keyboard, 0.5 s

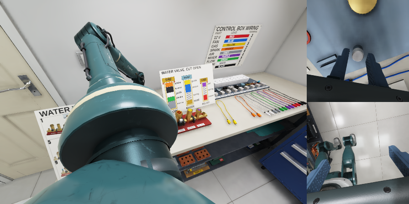R 355 165 -259, 0 100 0, 33 0 -95, 110. L -91 482 586, 1 100 -1, 36 1 93, 32. Base. Head 71 38. Camera 532, 0 62 79, 100 0 0

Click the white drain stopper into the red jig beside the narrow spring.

L> f4 l1 x20
